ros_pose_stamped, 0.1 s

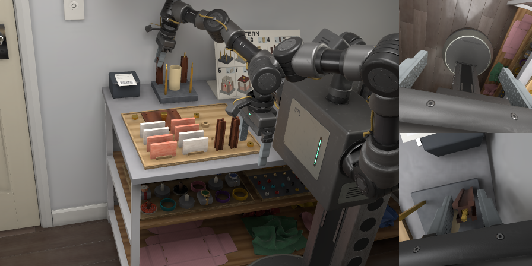R 355 -856 133, 26 -1 -97, -2 -100 0, 36. L 370 111 307, 0 0 -100, 0 -100 0, 110. Base. Camera 897 1038 982, -32 -79 -52, -94 33 8
right_pose: {position: {x: 0.3546, y: -0.8557, z: 0.1326}, orientation: {x: 0.991, y: -0.009, z: 0.132, w: 0.003}}
right_gripper: {position: 0.0364}
left_pose: {position: {x: 0.3697, y: 0.1111, z: 0.3073}, orientation: {x: -1.000, y: 0.000, z: 0.000, w: 0.000}}
left_gripper: {position: 0.1100}
base: {forward: 0.0000, left: 0.0000, turn_left: 0.000}

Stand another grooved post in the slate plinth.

right_pose: {position: {x: 0.3564, y: -0.8508, z: 0.1893}, orientation: {x: 0.991, y: -0.005, z: 0.132, w: 0.002}}
left_pose: {position: {x: 0.3700, y: 0.1117, z: 0.3071}, orientation: {x: -1.000, y: 0.000, z: 0.000, w: 0.000}}
